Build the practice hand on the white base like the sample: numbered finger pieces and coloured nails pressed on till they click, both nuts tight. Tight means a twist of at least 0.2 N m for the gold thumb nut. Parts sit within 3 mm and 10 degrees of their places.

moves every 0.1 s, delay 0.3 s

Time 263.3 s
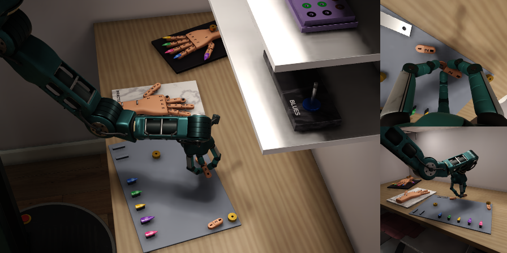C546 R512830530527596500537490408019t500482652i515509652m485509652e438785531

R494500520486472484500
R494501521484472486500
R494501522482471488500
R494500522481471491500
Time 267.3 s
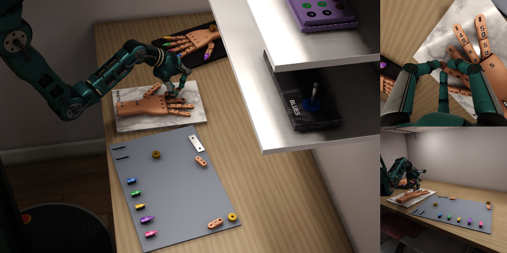C546 R492832617527596512412530462019t500482652i515509652m485509652e411797563

Ri493498497m507498497
Ri492498497m507498497
Ri492498497m508498497
Ri492498497m508498497
R501500500i492498497m508498497
R501500501499499501500i492498497m508498497
R501501501i492498497m508498497
R501502500i492498497m508498497
R500504499i492498497m508498497
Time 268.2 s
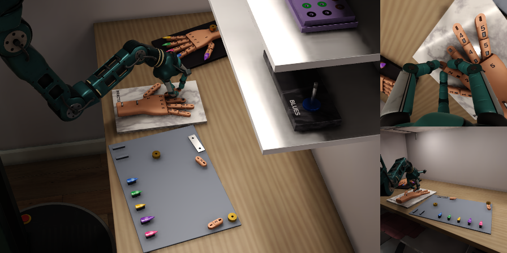C546 R492832617527596512412529462019t500482652i515509652m485509652e411797563

R500505500i492498497m508498497
R500503500i492498497m508498497
R500501500i492498497m508498497
Ri492498497m508498497
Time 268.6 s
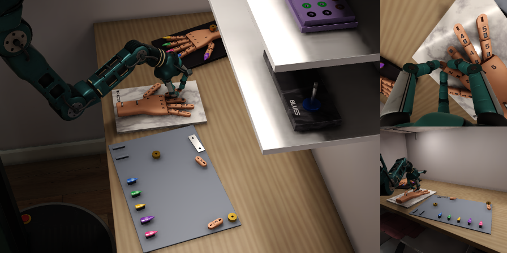C546 R492833617526596511412528461019t500482652i515509652m485509652e411797563

Ri492498497m508498497
Ri492498497m508498497
Ri492498497m508498497
Ri493498497m507498497
Rt500501500i497499499m503499499
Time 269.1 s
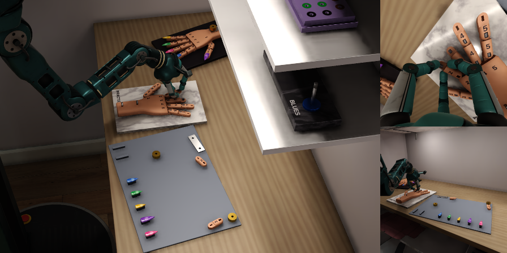C546 R492834617526596511412528461019t500482652i515509652m485509652e411797563

Rt500499500i501500500m499500500
hold
Rt500498500i501501500m499501500
Rt500498500i501501500m499501500
Rt500499500
hold
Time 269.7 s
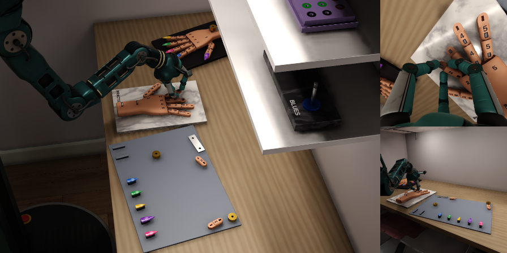C546 R492834617526596511412528461022t500481652i517510653m483510653e411797563

Ri501501500
R500497500
R500494500i502501500
R500491500m499501500
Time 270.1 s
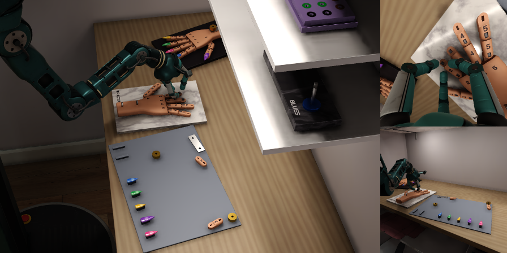C546 R492834617526596511412528461024t500480652i517510652m483510653e411797563

R500491500t500499501
R499493499499500501500
R497497498498500503500t500500501i499499500m502499500
R495500498498500505500t500505500i496497500m505497500
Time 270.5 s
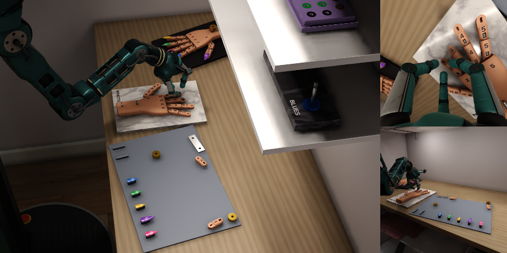C546 R492831617526596512412529461025t500480652i519511653m482510653e412797563

R494501498497500506500t500506500
R493500497496500507500t500506500i495497500m505497500
R492500496496500508500t500505500i495497500m505497500
R492502495496500509500t500506500i495497500m505497500
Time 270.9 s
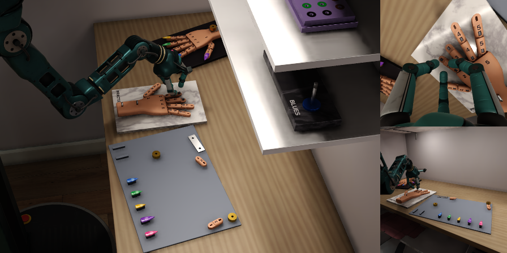C546 R490830616520598508411522460019t500483653i516509653m485509653e413796565

R492503496497500508500t500506500i495497500m506497500
R494503497498501506500t500506500i495497500m506497500
R496504498498501504500t500506499i495497499m506497499
R498503499499500503500i495497500
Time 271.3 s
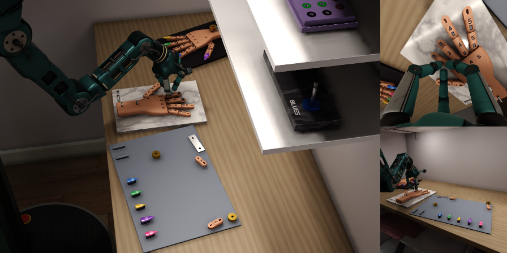C546 R487831614509600503409510460008t500489653i511507653m490506653e416795566

Rt500504498i496498498m506497497
Rt500505498i494497497m507496496
Rm508496496
R500500500
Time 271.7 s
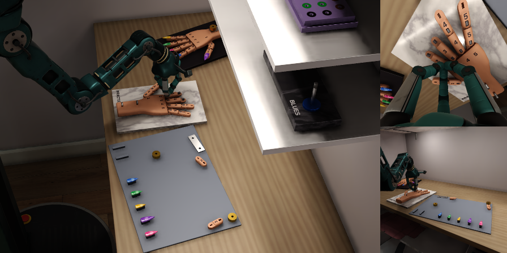C546 R485832614503600501408504460000t500492653i508504654m493504654e417794567

R500501500t500505497
R500503500
R500504500
R500504500m507496496
R500504500m506496496
hold
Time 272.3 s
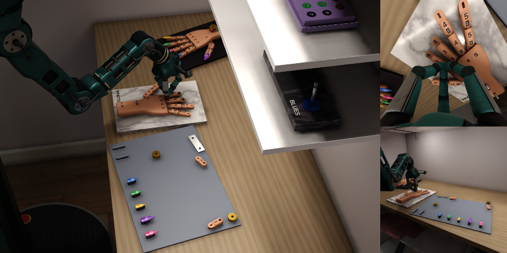C546 R485833614503600501408504460000t500493653i507504653m494504654e417794567

R500503499499500500500t500504498
Rt500505498
hold
R500505499500499500500
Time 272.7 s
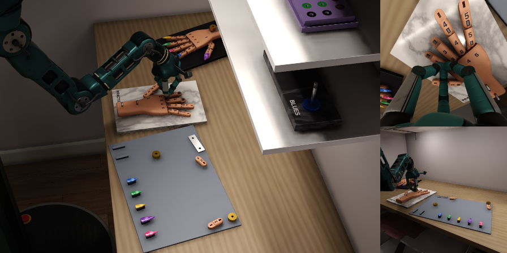C546 R485833614504600501408504460000t500493653i507504653m494504653e417794567

R499508499500498500500m507496497
R499511499500498500500
R498513498
R498516498
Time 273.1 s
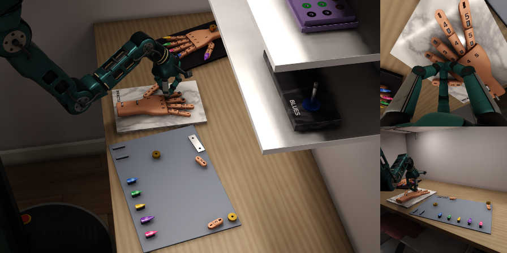C546 R485833614504600502409505459000t500493653i507504653m494504653e417794567

R498518498
R498520497
R498521497
hold
